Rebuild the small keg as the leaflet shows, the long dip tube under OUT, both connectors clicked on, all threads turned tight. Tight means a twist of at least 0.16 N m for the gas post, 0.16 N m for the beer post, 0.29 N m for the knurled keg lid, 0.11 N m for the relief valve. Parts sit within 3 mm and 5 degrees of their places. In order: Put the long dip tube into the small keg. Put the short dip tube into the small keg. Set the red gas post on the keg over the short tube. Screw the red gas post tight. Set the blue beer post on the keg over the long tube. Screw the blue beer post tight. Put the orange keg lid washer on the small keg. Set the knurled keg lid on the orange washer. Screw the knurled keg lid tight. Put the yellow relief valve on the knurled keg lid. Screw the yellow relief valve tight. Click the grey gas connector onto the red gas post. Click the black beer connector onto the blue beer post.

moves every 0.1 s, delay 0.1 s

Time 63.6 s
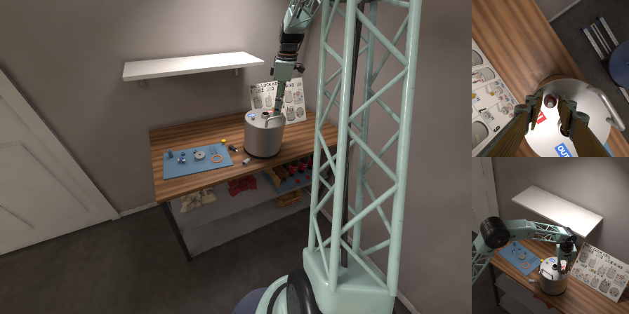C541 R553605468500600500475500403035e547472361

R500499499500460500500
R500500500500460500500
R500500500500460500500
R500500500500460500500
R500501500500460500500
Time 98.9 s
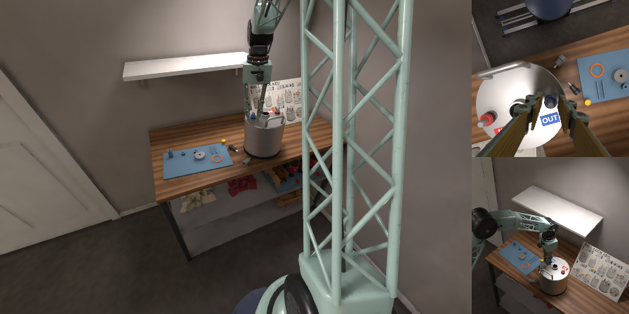C541 R520605455500600500400500496036e532465351

R500500500500460500500
R500499500500461500500
R500500501500461500500
R500500500500460500500
R500500500500460500500
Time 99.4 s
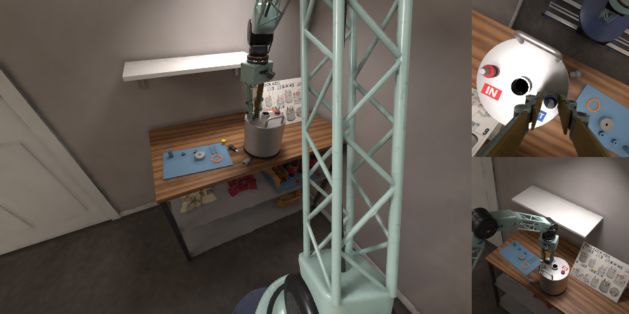C541 R520605455500600500430500429036e532465351

R500500500500460500500
R500500500500460500500
R500500500501460500500
R500500500501460500500
R500500500500460500500
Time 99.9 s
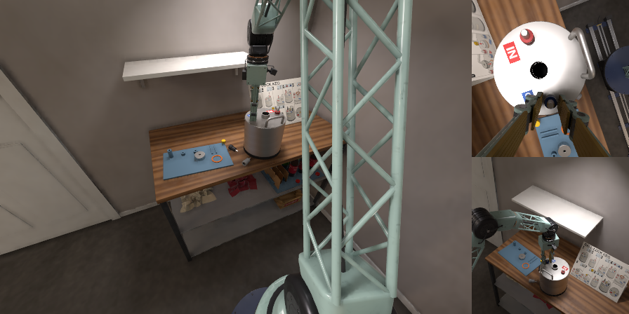C541 R520605455500600500498500400036e532465351

R500500500500461500500
R500500500500460500500
R500499499500460500500
R500501500500461500500
R500501500500460500500
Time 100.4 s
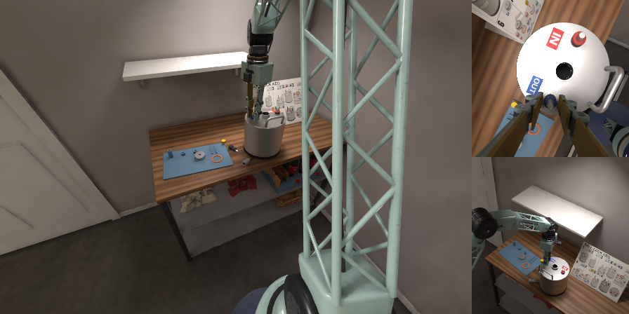C541 R520605454500600500567500426036e532465351

R500500500500464500487
R500500500500479500500
R500499500500493500500
hold
hold
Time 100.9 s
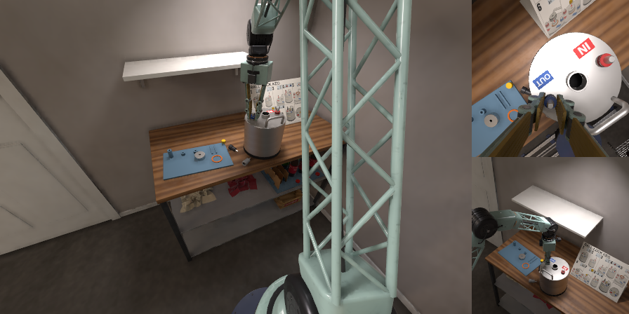C541 R520605454500600500591500460025e532465351

hold
R501500500500501500496
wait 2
R500500500500517500500
R500500500500533500500
R500500500500540500500
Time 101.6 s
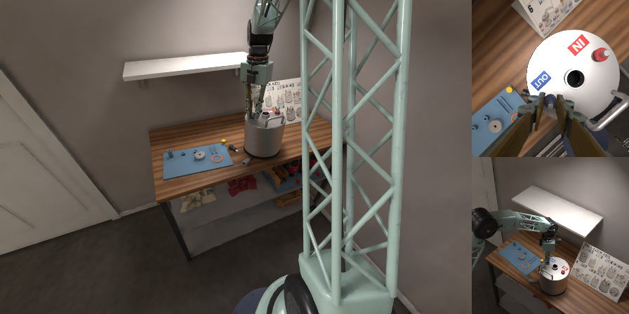C541 R520605455500600500583500444025e532465351

R501500500500540500500
R501500500500540500500
R501499500500540500500
R500499500500540500500
R501499500500540500500
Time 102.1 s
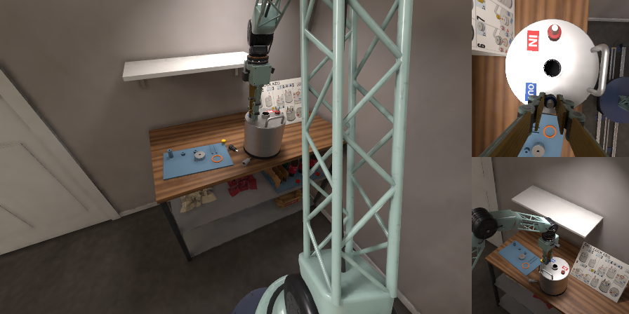C541 R520605454500600500522500402025e532465351

R501499500500540500500
R501499500500540500500
R500499500500540500500
R500499500499540500500
R501499500499540500500
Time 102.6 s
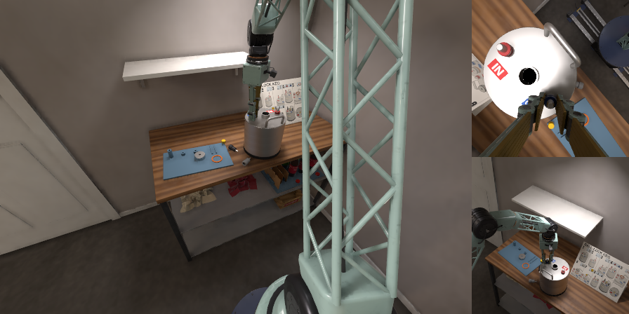C541 R520605455500600500449500414025e532465351

R501499500500540500500
R501499500500540500500
R500499500500539500500
R500499500499539500500
R500499500500540500500
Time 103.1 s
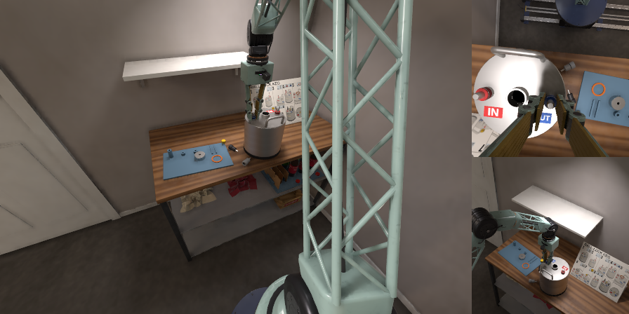C541 R520605454500600500404500472025e532465351

R501499500500540500500
R501499500500540500500
R501499500500540500500
R500499500500540500500
R500499500500540500500
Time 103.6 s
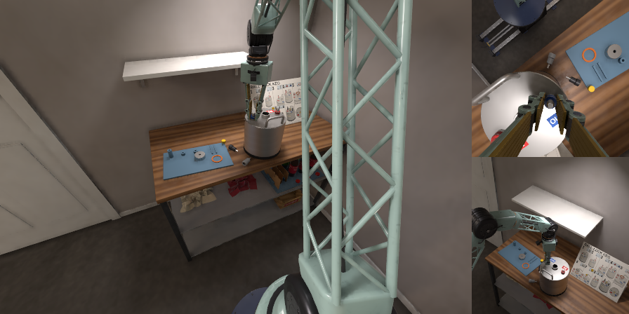C541 R520605454500600500411500545025e532465351

R501499500500540500500
R501499500500540500500
R501499500500540500500
R500499500500540500500
R501499500500540500500
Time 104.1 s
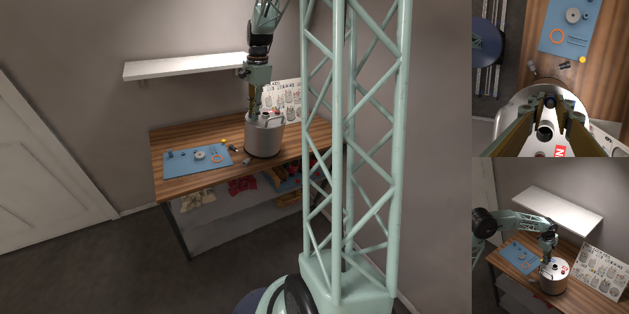C541 R520605454500600500466500594025e532465351

R501499500500540500500
R501499500500540500500
R501499500500540500500
R501499500500540500500
R501499500500540500500
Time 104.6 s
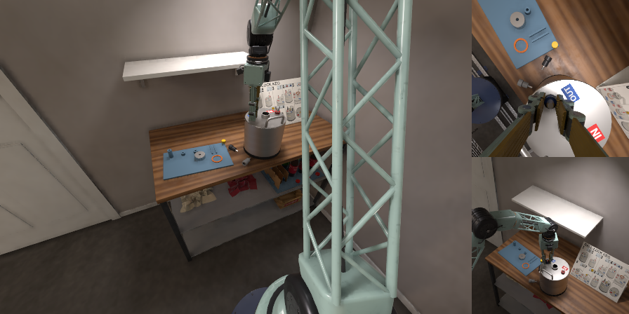C541 R520605455500600500547500588025e532465351

R501499500500540500500
R501499500500540500500
R501499500500540500500
R501499500500529500500
R501499500500513500510
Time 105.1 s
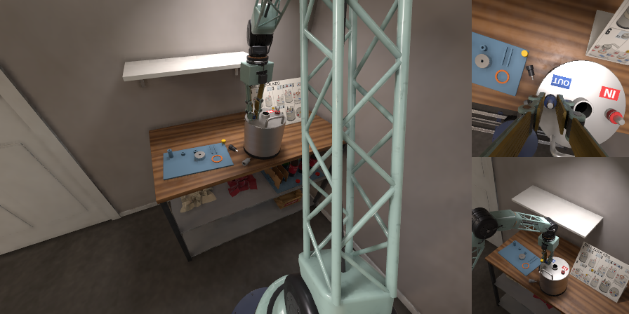C541 R520605455500600500592500538025e532465351

R501500500
hold
hold
hold
R499500500500489500500
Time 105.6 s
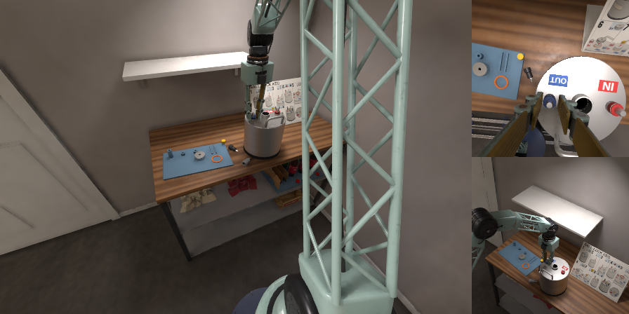C541 R521605455500600500593500536035e532465351

R499500500500473500500
R500500500500463500500
R500500500500460500500
R500500500500460500500
R500500500500460500500
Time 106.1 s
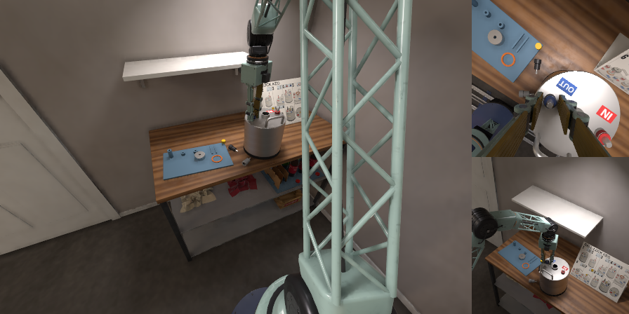C541 R520605455500600500560500580035e532465351

R500500500500460500500
R500500500500460500500
R500500500500460500500
R500500500500460500500
R500500500500460500500
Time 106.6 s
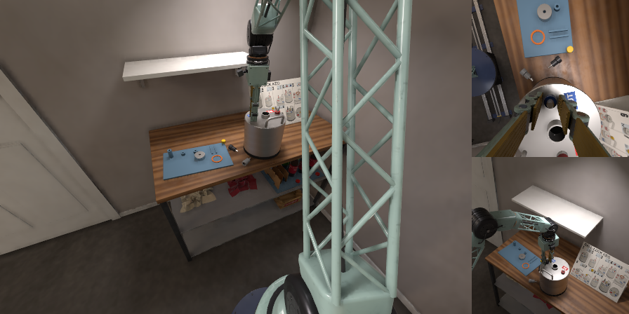C541 R520605455500600500488500599035e532465351

R500500500500461500500
R500500500500461500500
R500500500500460500500
R500500500500460500500
R500500500500460500500
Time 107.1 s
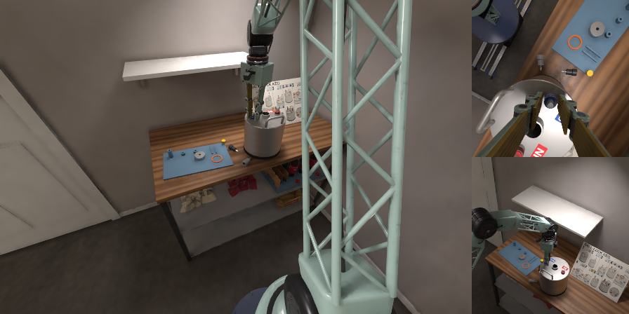C541 R520605455500600500424500565035e532465351

R500500500500460500500
R500500500500460500500
R500500500500460500500
R500500500500460500500
R500500500500460500500
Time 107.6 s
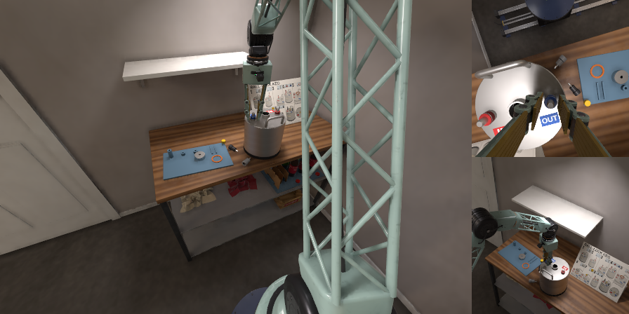C541 R520605455500600500400500494035e532465351

R500500500500461500500
R500500500500461500500
R500500500500460500500
R500500500500460500500
R500500500500460500500
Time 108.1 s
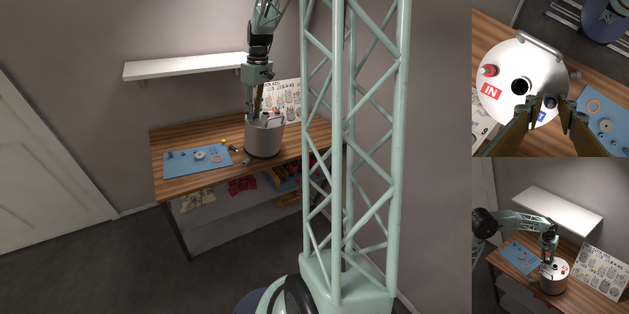C541 R520605455500600500431500428035e532465351

R500500500500460500500
R500500500501460500500
R500500500501460500500
R500499500500460500500
R500500500500461500500
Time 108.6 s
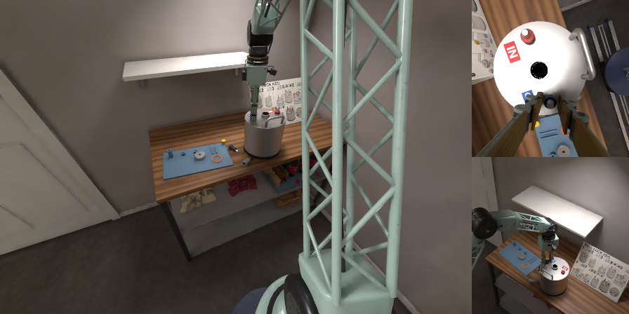C541 R520605455500600500499500400035e532465351

R500500500500468500483
R500500500500484500500
R500500500500496500500
R500500500
hold
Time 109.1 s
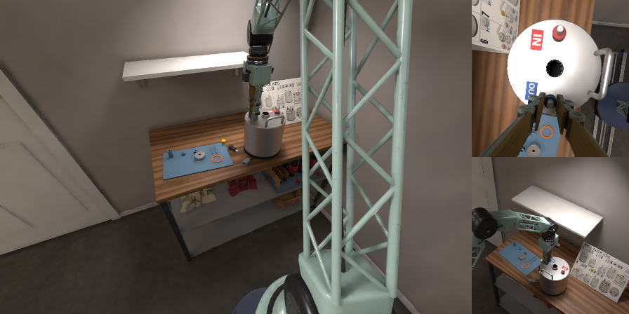C541 R520605455500600500536500407025e532465351

hold
hold
R500500500500500500490
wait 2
R500500500500517500500
R500500500500534500500
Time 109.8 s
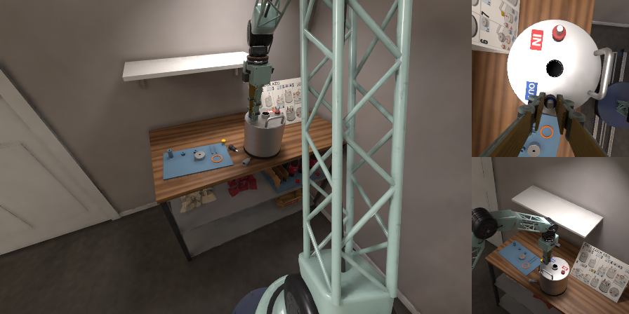C541 R520605455500600500533500406025e532465351

R500500500500541500500
R500500500500540500500
R500500500500540500500
R500500500500540500500
R500500500500541500500
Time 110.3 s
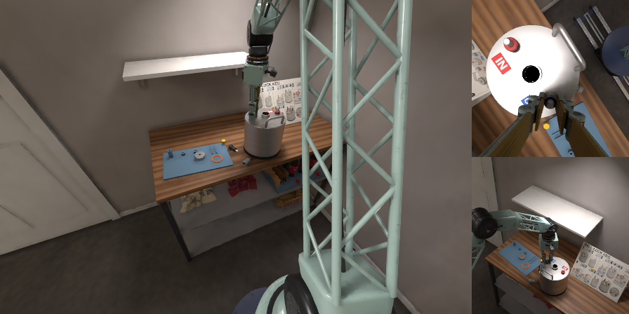C541 R520606454500600500459500409025e532465351

R500500500500541500500
R500500500500540500500
R500500500500540500500
R500500500500540500500
R500499501500540500500
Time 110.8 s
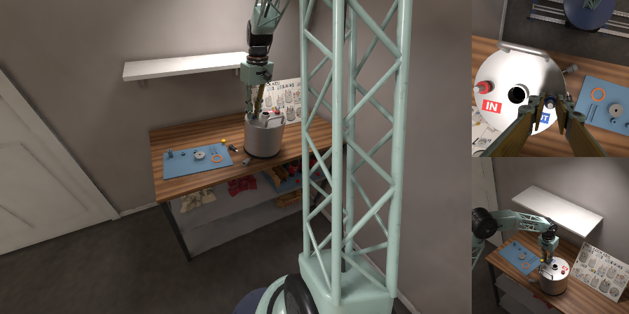C541 R520606454500600500407500462025e532465351

R500499501500540500500
R500499501500541501500
R501499501500541500500
R501499501500540500500
R500499500500540500500
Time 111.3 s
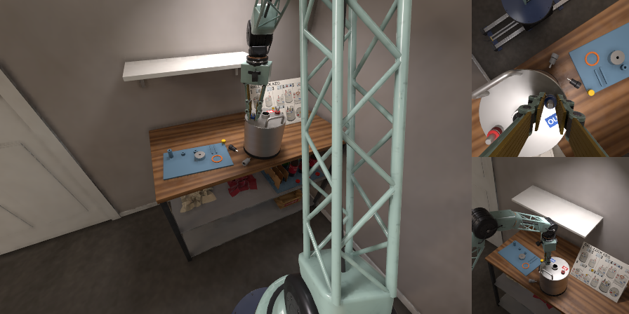C541 R520606454500600500407500537025e532465351

R500499500500540500500
R501499500500538500500
R501499500500535500500
R501499500500533500500
R501499500500533500500
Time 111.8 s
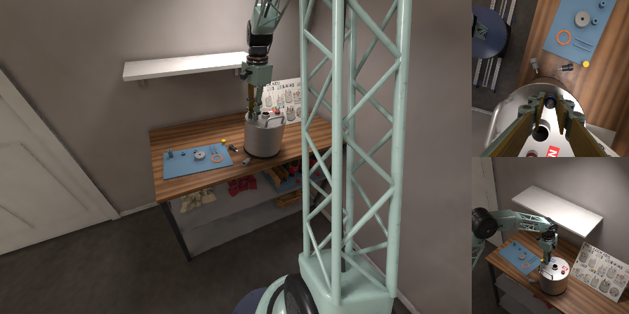C541 R520606454500600500453500588025e532465351

R501499500500534500500
R501499500500533500500
R500499500500523500500
hold
hold
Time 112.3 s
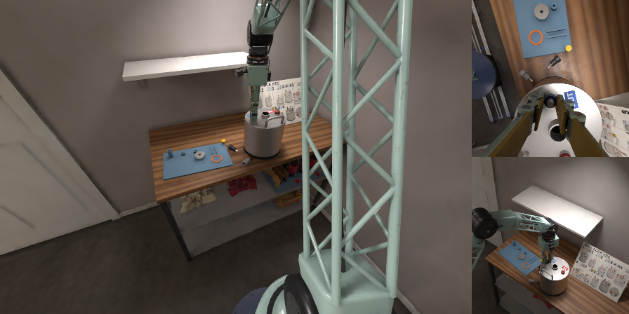C541 R520606454500600500501500600026e532465351

R500499500500501501513
hold
hold
hold
hold
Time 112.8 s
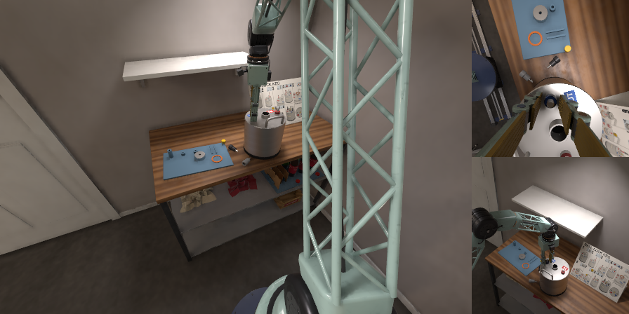C541 R521605455499600500502500600040e532465351

hold
R500499500
R499494500500499500500
R498488499500498500534
R492484496500494500500
R486484493500488500500
R478490490500481499500
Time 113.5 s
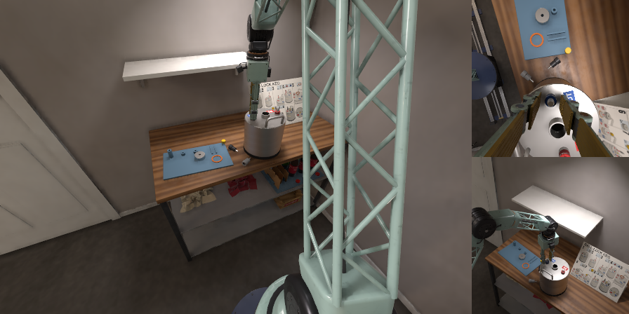C541 R519601454499600500498500600050e532463349

R471498487500476499500
R466509486500474500500
R467516486499473501500
R469522486499473501500
R469525486500473501500
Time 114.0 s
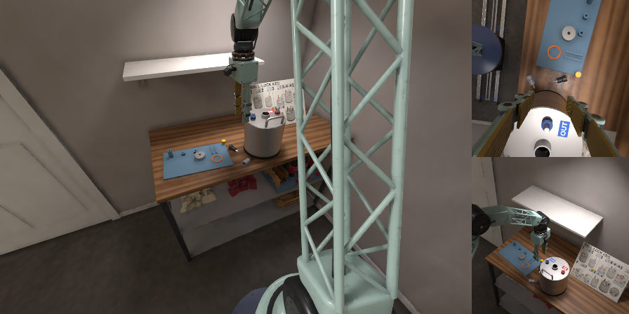C541 R504602447500600500456500590074e525462345

R471527486500472501500
R472528487500472501500
R473530488500472501500
R473532488500472501500
R475534489500472501500
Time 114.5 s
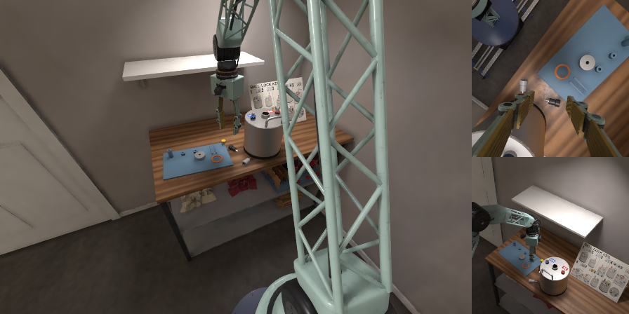C541 R488616440500600500416500555074e516464347

R477535489500471501500
R479535490500472501500
R481536492500473501500
R485533493500476501500
R488531495500479501500
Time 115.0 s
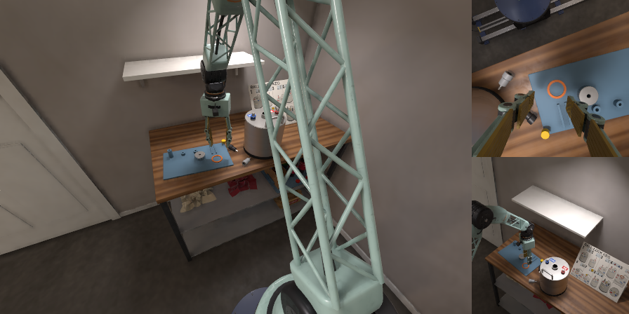C541 R476636435501600500400501504074e507471354

R493523496500486501500
R496517498500492501500
R498509499
R499505500
hold
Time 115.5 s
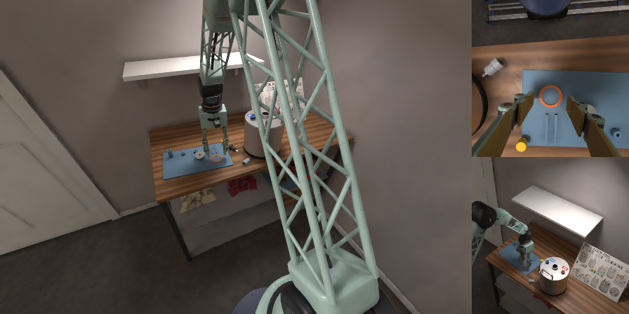C541 R472648433500600499402500481074e503476359

hold
hold
R500504500
R500508500
R500512500500499500500
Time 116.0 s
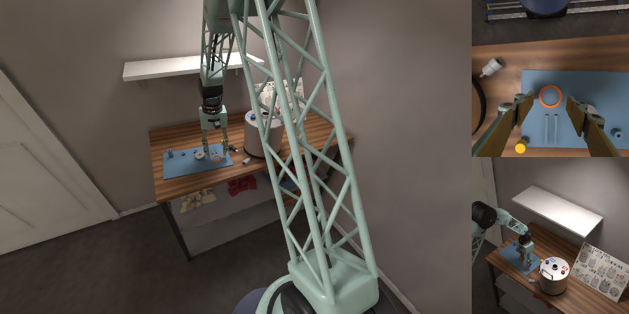C541 R472649433500600499402500481074e503476360

R500512499
R499511499
R500509499
R500507500
R500505500
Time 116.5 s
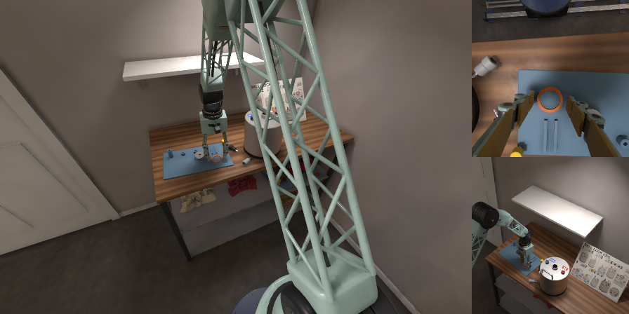C541 R472654433500600499402500480074e501479363

R500503500
hold
hold
R500499500501500500477
hold
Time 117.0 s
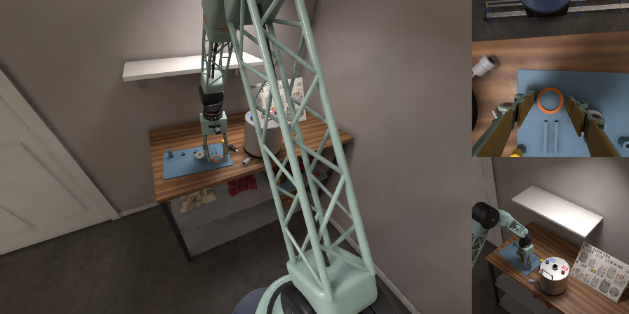C541 R472655433500600500402500480074e501480363

hold
hold
hold
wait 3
R500496500500500500490
R502490499
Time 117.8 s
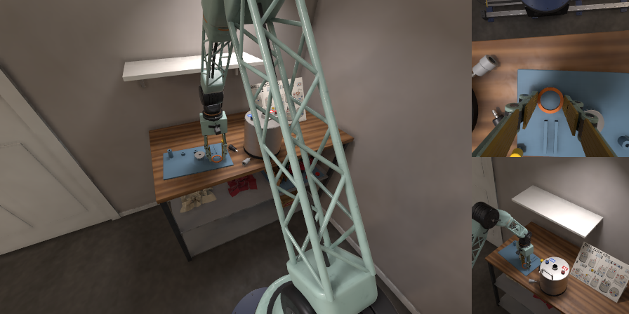C541 R472655433500600500402500480058e501479363

R506479497500497500500
R511468495499495500500
R516457493499493500500
R522451493499491500500
R526449495499490500500
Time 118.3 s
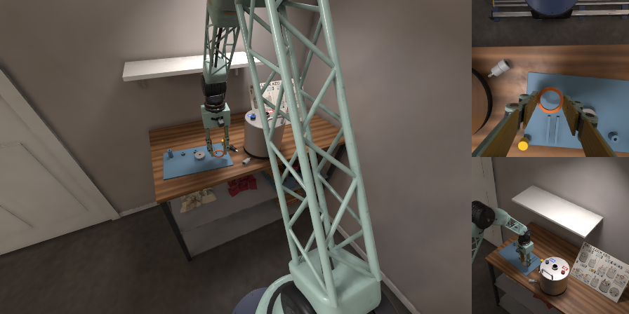C541 R477642431499600501404500474058e506471354

R528451497499491499500
R531453500498491499500
R533455503499490499500
R534457507499490499500
R536459509499491498500
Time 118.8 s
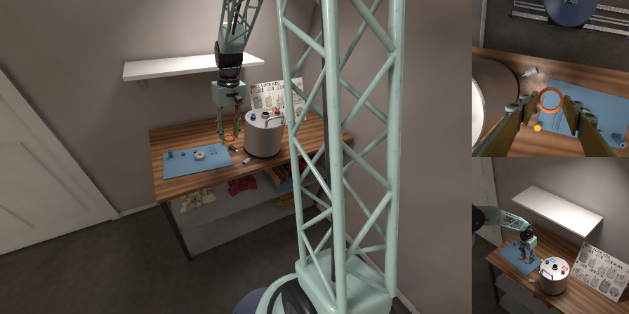C541 R492616430498600501410499456058e520459339

R539461512499491498500
R540463514499490498500
R541467518499490499500
R542471522500491499500
R543478527500491498500
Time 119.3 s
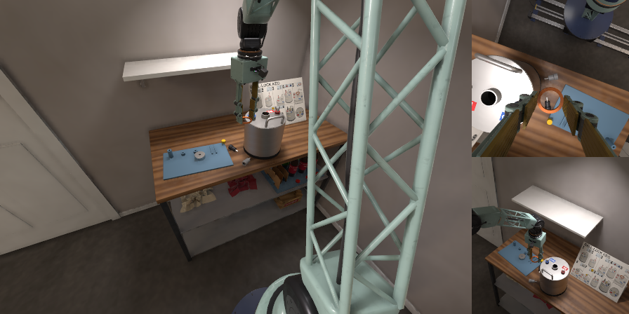C541 R512595436498600500419498441057e530455333

R542485530500491498500
R538498535500491498500
R533509536501491498500
R524519534501492498500
R516523528502493499500
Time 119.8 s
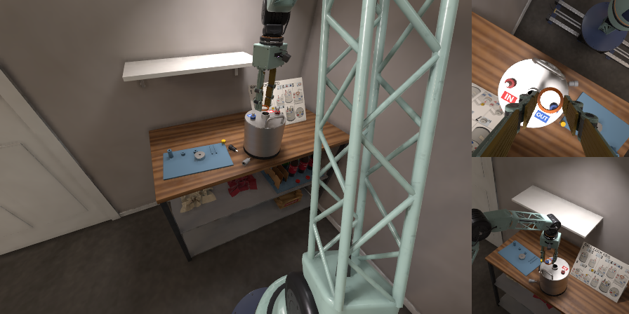C541 R532590452498600499431498428057e538460344

R509521520502495499500
R505516511
R501509505502499499500
R500505501
R500502500
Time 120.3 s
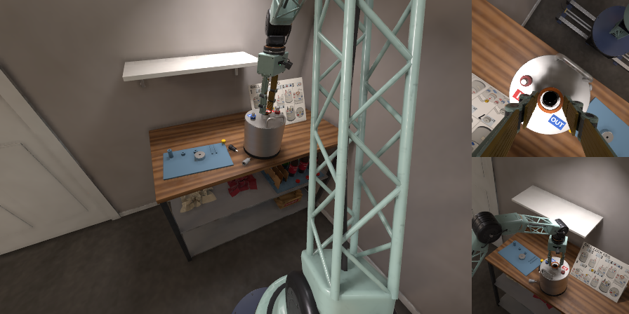C541 R537598461499600499436499423057e540466354

hold
hold
hold
R500501500
R499503500
R499504500
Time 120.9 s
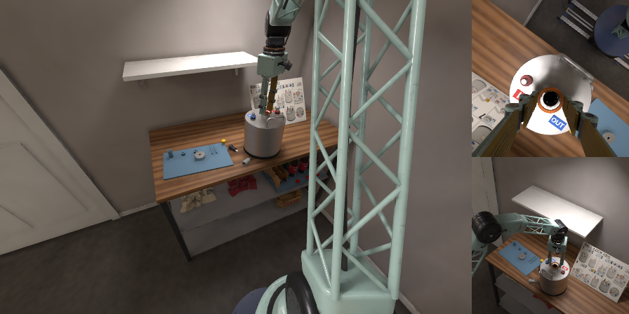C541 R537599461499600500437500423057e540466353

R500505500
R500505500
R500505500
R500505500
R500505500
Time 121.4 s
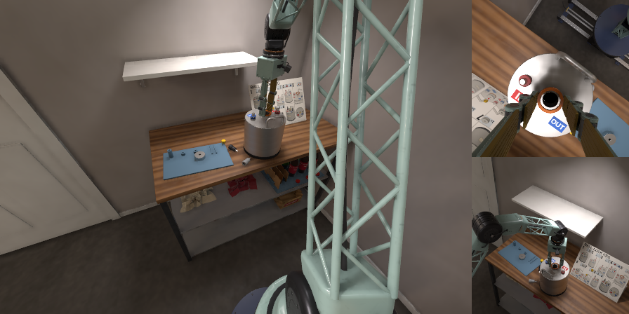C541 R537602461499600500437500423058e540467354

R500505500
R500504500
R500504500
R500505500
R500505500
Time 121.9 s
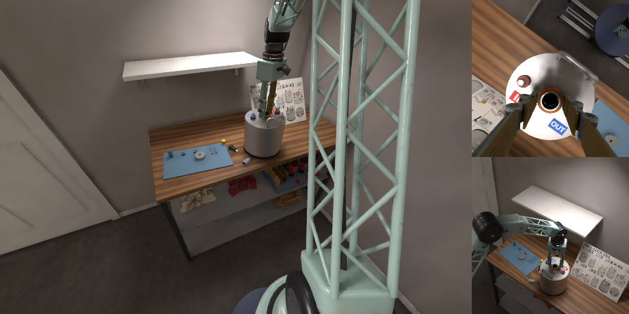C541 R537604461499600500437500423058e540467355

R500505500
R500505500
R500504500
R500503500
R500500500
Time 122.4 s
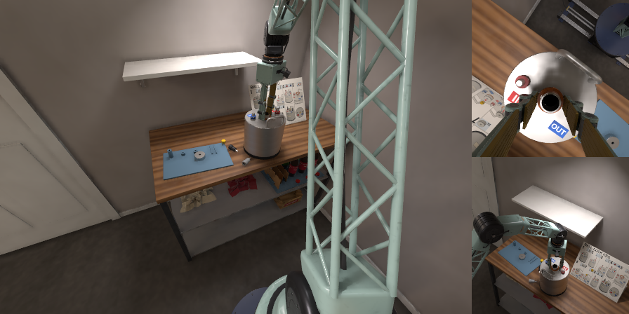C541 R537606462499600500437500423058e540468356

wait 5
R500500500500500500513
hold
hold
hold
hold
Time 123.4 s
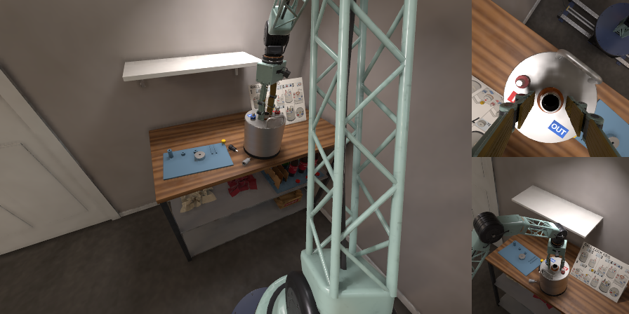C541 R537606461499600500437500423071e540468356

R500498500
R499493498500499500500
R499486496500497500500
R495477491500492500500
R489469484500486500500
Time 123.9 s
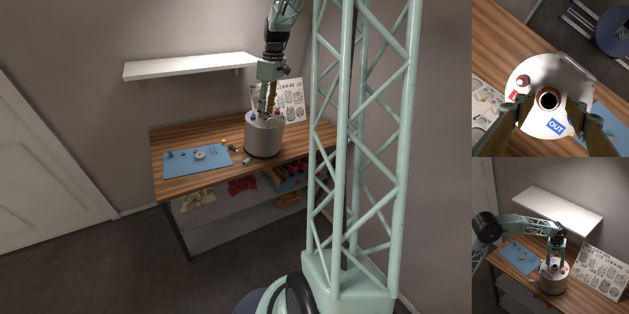C541 R536602460499600500439500420071e539467354

R479467476500479500500
R469471470500474500500
R459482469499472500500
R453493471499472500500
R449504475499471500500
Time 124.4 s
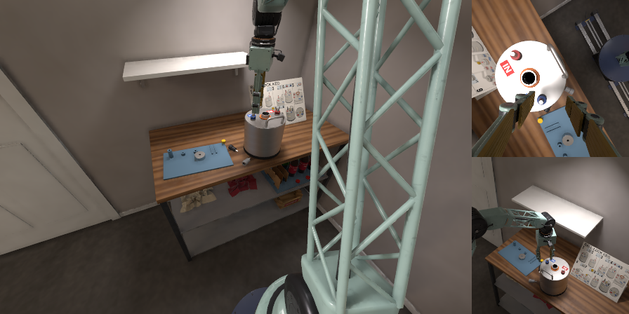C541 R521589446500600502478501402071e534458339

R448512478498471500500
R448519481498471500500
R448525485499472501500
R449528486499472502500
R450531489499471502500
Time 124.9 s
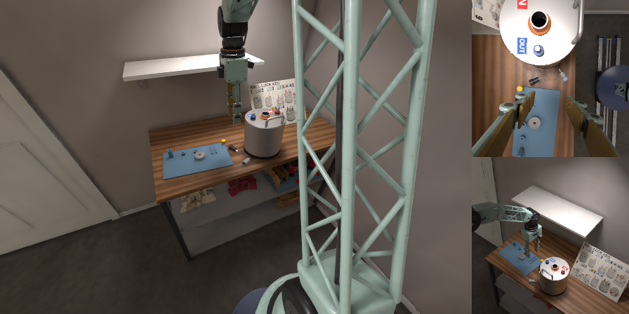C541 R494597436501600501532501405071e523456334

R452535492499471502500
R453538494500471502500
R454541497500471502500
R456542499500471502500
R459546503500471502500
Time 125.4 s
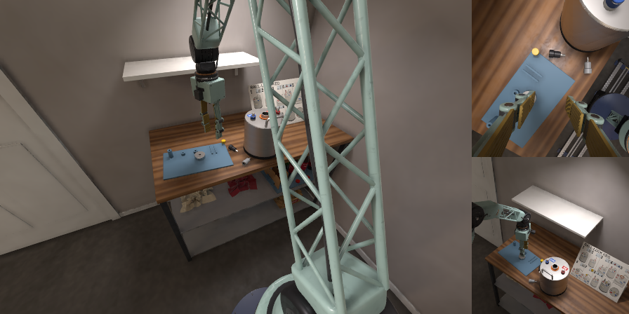C541 R468616432501600500577499436071e508463342

R462547505500471502500
R467546508501473502500
R472543509501476502500
R481536507501482502500
R488526505501489502500
